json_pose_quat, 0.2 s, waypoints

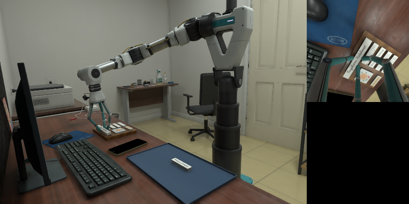R 555 -407 39, -11 3 -99, -99 11 11, 27, tips 0 -21 200, 16 10 199, -17 10 199. Base. Camera 1015 524 355, -65 -74 -18, -74 67 -5
{"arm": {"position": [0.555, -0.407, 0.039], "rotation": [0.032, 0.665, -0.744, -0.048], "gripper": 0.027, "thumb": [0.000, -0.021, 0.200], "index": [0.016, 0.010, 0.199], "middle": [-0.017, 0.010, 0.199]}, "base": [0.000, 0.000, 0.000]}

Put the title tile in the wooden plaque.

{"arm": {"position": [0.555, -0.407, 0.035], "gripper": 0.012, "thumb": [0.000, -0.017, 0.199], "index": [0.013, 0.007, 0.198], "middle": [-0.015, 0.007, 0.198]}}
